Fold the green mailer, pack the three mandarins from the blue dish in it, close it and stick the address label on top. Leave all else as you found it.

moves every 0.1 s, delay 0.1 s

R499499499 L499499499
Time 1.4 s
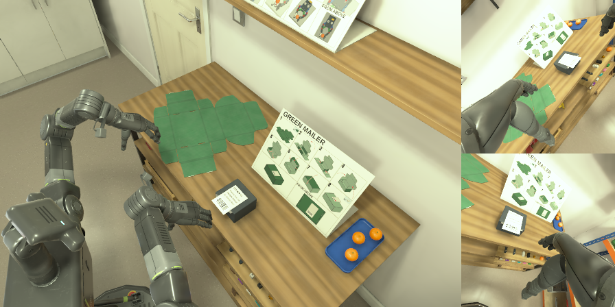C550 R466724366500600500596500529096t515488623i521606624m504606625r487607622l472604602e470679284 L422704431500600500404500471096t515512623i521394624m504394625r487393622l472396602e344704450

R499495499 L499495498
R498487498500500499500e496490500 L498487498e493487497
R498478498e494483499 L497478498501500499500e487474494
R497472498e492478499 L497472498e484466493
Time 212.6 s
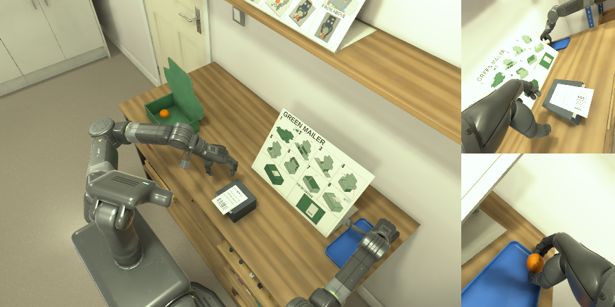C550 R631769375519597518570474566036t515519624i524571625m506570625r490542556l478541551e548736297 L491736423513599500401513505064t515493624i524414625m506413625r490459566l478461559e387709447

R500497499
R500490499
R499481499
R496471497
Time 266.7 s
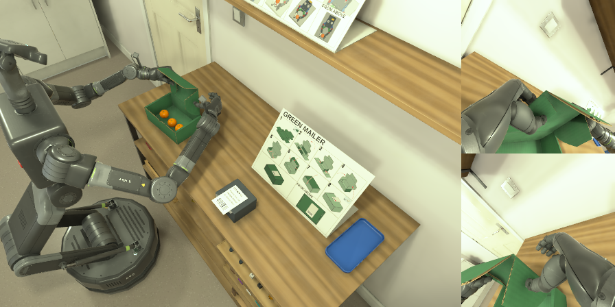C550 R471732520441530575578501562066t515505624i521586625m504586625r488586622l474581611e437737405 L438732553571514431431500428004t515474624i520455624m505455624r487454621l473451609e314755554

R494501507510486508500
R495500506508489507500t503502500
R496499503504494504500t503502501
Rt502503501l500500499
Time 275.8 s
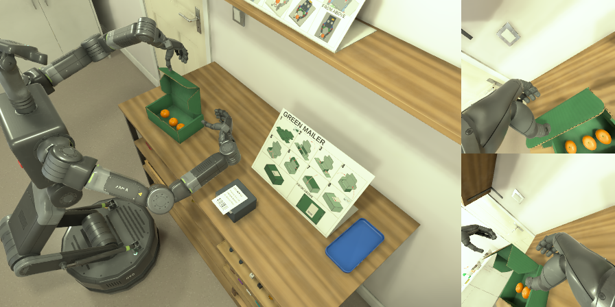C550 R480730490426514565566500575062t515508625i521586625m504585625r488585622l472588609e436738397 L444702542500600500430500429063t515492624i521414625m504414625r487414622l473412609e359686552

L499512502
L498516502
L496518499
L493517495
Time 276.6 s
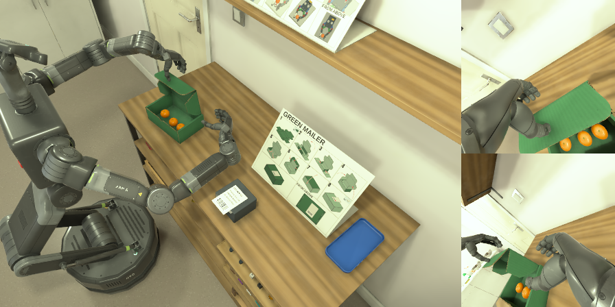C550 R480730490426514565566500575062t515508625i521586625m504585625r488585622l472588609e436738397 L441714539501600500430500429063t515492624i521414625m504414625r487414622l473412609e357694555

L489518491e495509505
L489518491
L489519491
L490520491t500499501
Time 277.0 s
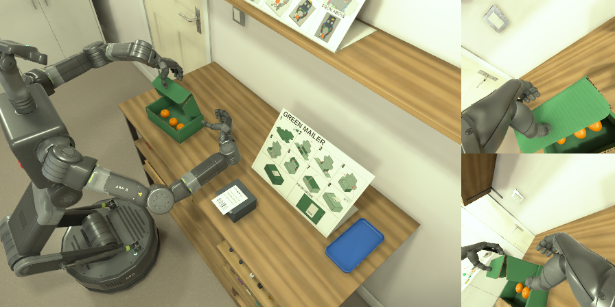C550 R480730490426514565566500575062t515508625i521586625m504585625r488585622l472588609e436738397 L437721535500600500430500429062t515492624i521414625m504414625r487414622l473412609e355698557

L490520492
L490520492
L490520493t500499500
L491520493501501500500
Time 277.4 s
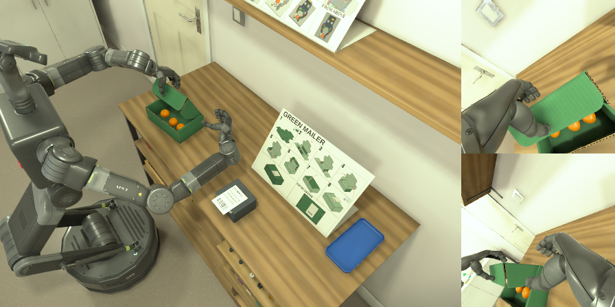C550 R480730490426514565566500575062t515508625i521586625m504585625r488585622l472588609e436738397 L432730531500600500430500429063t515493625i521414625m504414625r487414622l473412609e353705558

L491520492502501499500
L491520492502501498500t500497500i500503501m500501500r500505500l500504500
L491520493504501496500t500492500i500506501m500502500r500507500l500506500
L492519492507503492500r500506500
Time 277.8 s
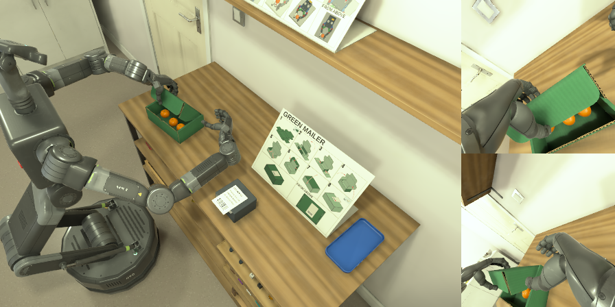C550 R480730490426514565566500575062t515508625i521586625m504585625r488585622l472588609e436738397 L430737528504600503429505430067t515496624i521414625m504414625r487417621l473416609e351710559

L492520492510504490500t501490500r500499500
L493519492510505489500i500504500r500499500e491509505
L494518493509505490500t500490500e492509504
L495516494509505490500r500501500
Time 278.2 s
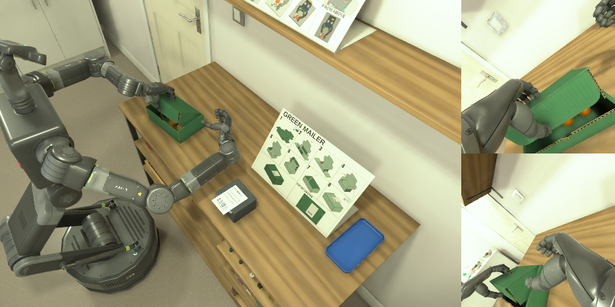C550 R480730490426514565566500575062t515508625i521586625m504585625r488585622l472588609e436738397 L428743525518597515427523435064t516494624i521415625m504415625r487417621l473418609e349713560

L495514495508505490500t499492500
R499498500 L495513495508505490500t499493500
L496511496506504492500t498493500m500502500
L498506497t498494500r500501500
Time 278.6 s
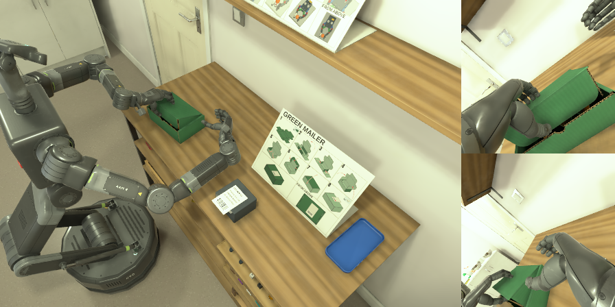C550 R480730490426514565566500575062t515508625i521586625m504585625r488585622l472588609e436738397 L426749524534591526429542444063t516493625i520415625m504414625r487418621l473418609e345718562

L499502498501501499500t497495500i501504500
Lt498498500m500501500
Li501503500
L499501500499500502500t499500500
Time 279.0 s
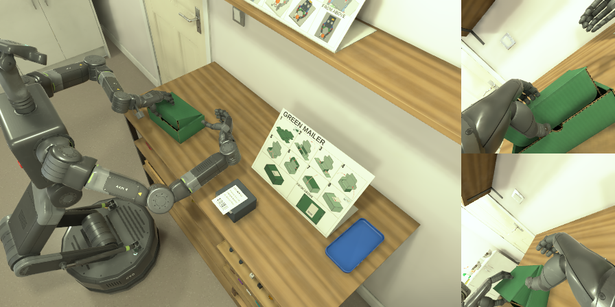C550 R480730490426514565566500575062t515508625i521586625m504585625r488585622l472588609e436738397 L426749523535590527429544445063t515492625i521414625m504414625r487418621l473418609e345719561

L497499503496499506500
L495498505492497511500i500503500
L495498504489495514500e504493499
L497500501488494515500t499494500i500505500m500502500e508494496
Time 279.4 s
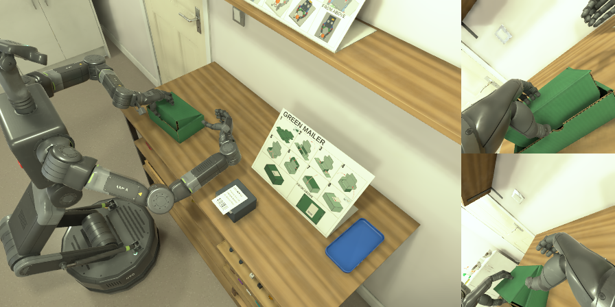C550 R480730490426514565566500575062t515508625i521586625m504585625r488585622l472588609e436738397 L425749524523596519427529438066t514495624i521414625m504413625r487419622l473418609e346717561

L499502499487494514500t500491500m500503500r500501500
L500503498487494514500t501493500m500504500
L500503499487495513500t501492500i499505500m500505500l500501500
L500503499488495512500i499505500r500501500
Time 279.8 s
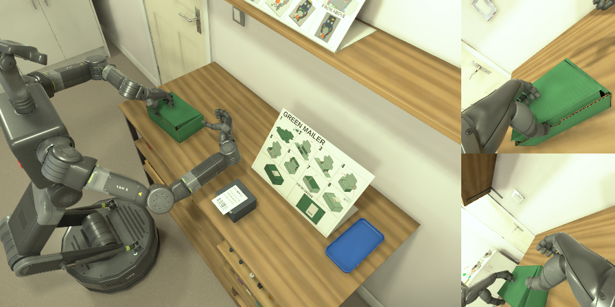C550 R480730490426514565566500575062t515508625i521586625m504585625r488585622l472588609e436738397 L424750523505600505429507430061t514491624i522417625m504413625r487419622l473418609e348717560

L500504500489496511500t501495500m500505500l500502500
L501504500491497509500t501500500i500497500m500501500r500495500l500493500
L500504501495498505500t500506500i500493500m500498500r500494500
L499503500i500492500m500497500
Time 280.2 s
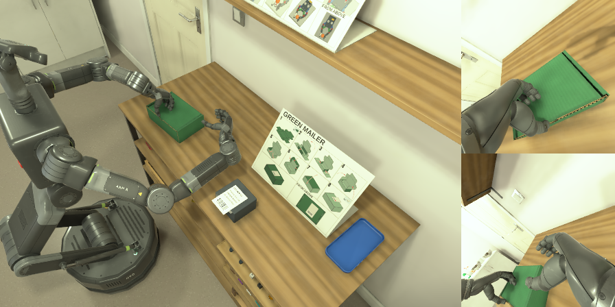C550 R480730490426514565566500575062t515508625i521586625m504585625r488585622l472588609e436738397 L424751522491599491433487427052t515486625i521420625m504417625r487417622l472415609e351718557

Li501491500
L499503501i501491500m500497501
L500500501i501491500
L500495501i501490500
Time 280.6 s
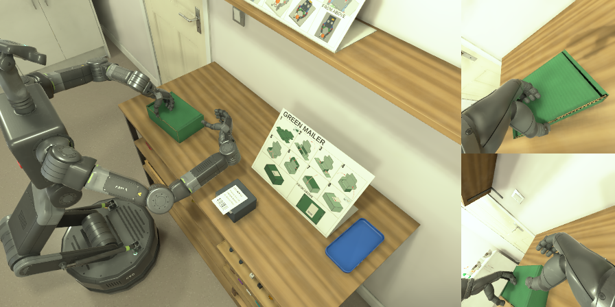C550 R480730490426514565566500575062t515508625i521586625m504585625r488585622l472588609e436738397 L424751522491599490433487427060t515491625i521418625m504415625r487414622l473412609e351718557

L499489501m500497500
L499483501i500498500m500499500e502488502
L498483500i499504500m500501500e502486502
L498487500i499505500m500502500e501487502
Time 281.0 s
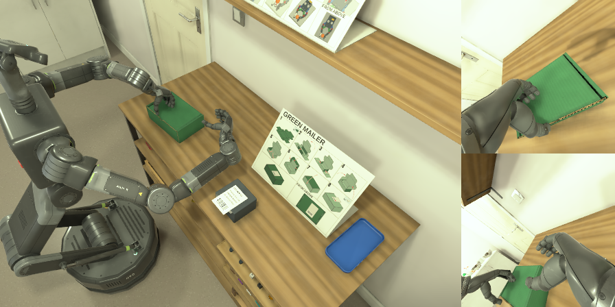C550 R480730490426514565566500575062t515508625i521586625m504585625r488585622l472588609e436738397 L425747522490599490433486427065t515492625i522409625m504413626r487414622l473412609e352715557

Li500504500e500492501
L499497501i500502500
hold
hold
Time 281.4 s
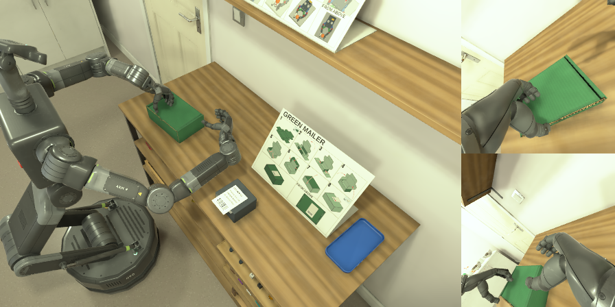C550 R480730490426514565566500575062t515508625i521586625m504585625r488585622l472588609e436738397 L424745522490599490433486427062t515492624i521414625m504414626r487414622l473412609e352712558

hold
hold
R493498501500502496500 L492494507e493492508
R487498503500504492500 L484490516e483485517
R479497504500506487500 L474485525500501499500e472486523
